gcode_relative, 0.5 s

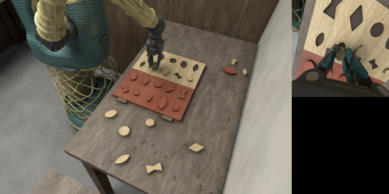R 544 -24 58, 0 0 -100, 98 20 1, 25. Base. Camera 906 -813 852, -29 55 -78, 88 47 0

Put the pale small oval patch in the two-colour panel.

G91 G1 X-2.1 Y4.7 Z-4.7 A0.0 B0.0 C0.0 S1.0
